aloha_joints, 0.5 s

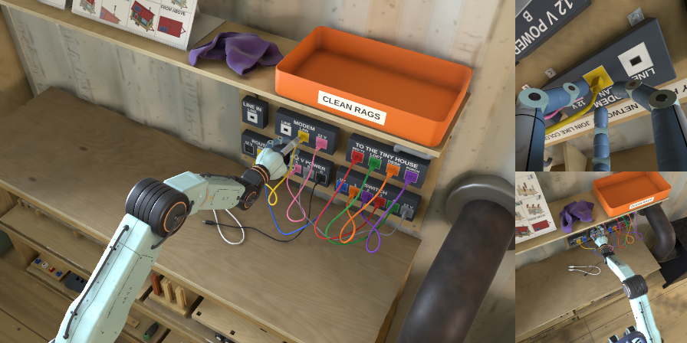R joints 3 41 84 4 -42 -31, 813 -51 282, 100 -10 -1, 5 46 88, 31, tips 0 -25 146, 19 11 146, -20 11 146. Torso joints 283. Base. Camera -225 -570 1298, 61 38 -70, 52 -85 0
[0.046, 0.716, 1.462, 0.076, -0.728, -0.536, 0.22, 0.000, -0.025, 0.146, 0.019, 0.011, 0.146, -0.020, 0.011, 0.146, 0.283, 0.000, 0.000, 0.000]

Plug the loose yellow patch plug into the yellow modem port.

[0.079, 0.529, 1.721, -0.028, -0.745, -0.435, 0.21, 0.000, -0.025, 0.146, 0.020, 0.011, 0.147, -0.020, 0.011, 0.146, 0.283, 0.000, 0.000, 0.000]
